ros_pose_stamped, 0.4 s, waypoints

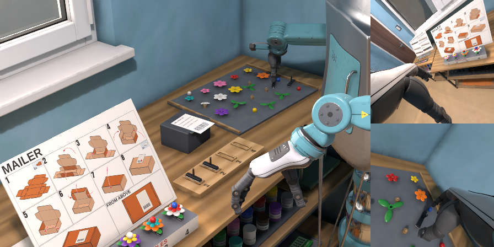R 110 -670 58, 0 0 -100, -35 -94 0, 43, tips 15 7 125, 15 87 126, 6 44 74. L 408 387 294, 0 1 -100, -99 12 0, 96, tips 15 12 123, 21 -106 124, 4 -106 125. Base. Camera 654 1257 971, -9 -87 -49, -99 13 -4
right_pose: {position: {x: 0.1099, y: -0.6696, z: 0.0585}, orientation: {x: 0.984, y: -0.177, z: 0.002, w: 0.001}}
right_gripper: {position: 0.0427}
right_thumb: {thumb_x: 0.0147, thumb_y: 0.0074, thumb_z: 0.1245}
right_index: {index_x: 0.0150, index_y: 0.0865, index_z: 0.1256}
right_middle: {middle_x: 0.0061, middle_y: 0.0435, middle_z: 0.0741}
left_pose: {position: {x: 0.4085, y: 0.3873, z: 0.2936}, orientation: {x: -0.664, y: 0.748, z: 0.001, w: 0.002}}
left_gripper: {position: 0.0960}
left_thumb: {thumb_x: 0.0152, thumb_y: 0.0120, thumb_z: 0.1231}
left_index: {index_x: 0.0212, index_y: -0.1057, index_z: 0.1242}
left_middle: {middle_x: 0.0041, middle_y: -0.1062, middle_z: 0.1253}
base: {forward: 0.0000, left: 0.0000, turn_left: 0.000}

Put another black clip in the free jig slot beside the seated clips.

right_pose: {position: {x: 0.1098, y: -0.6693, z: 0.0261}, orientation: {x: 0.984, y: -0.177, z: 0.001, w: 0.001}}
right_thumb: {thumb_x: 0.0147, thumb_y: 0.0069, thumb_z: 0.1245}
right_index: {index_x: 0.0150, index_y: 0.0871, index_z: 0.1257}
right_middle: {middle_x: 0.0062, middle_y: 0.0435, middle_z: 0.0739}
left_pose: {position: {x: 0.4085, y: 0.3873, z: 0.2935}, orientation: {x: -0.664, y: 0.748, z: 0.001, w: 0.002}}
base: {forward: 0.0001, left: 0.0001, turn_left: 0.000}
